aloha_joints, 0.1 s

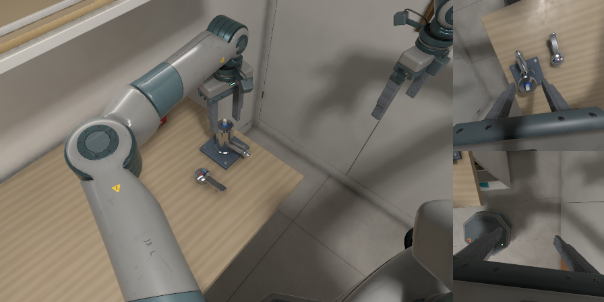R joints 8 110 9 125 -64 92 -145, 376 -471 204, 0 0 -100, 0 -100 0, 128. L joints 101 0 -88 75 -80 94 -102, 615 -109 133, 0 0 -100, -5 100 0, 64. Torso joints 587. Base. Camera 155 218 771, 48 -35 -81, -57 -82 2
[1.757, 0.006, -1.541, 1.301, -1.404, 1.646, -1.788, 0.50, 0.138, 1.928, 0.155, 2.176, -1.111, 1.601, -2.527, 1.00, 0.587, 0.000, 0.000, 0.000]

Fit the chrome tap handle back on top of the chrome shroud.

[1.785, 0.085, -1.520, 1.447, -1.371, 1.662, -1.673, 0.53, 0.134, 1.930, 0.157, 2.176, -1.110, 1.600, -2.526, 1.00, 0.587, 0.000, 0.000, 0.000]
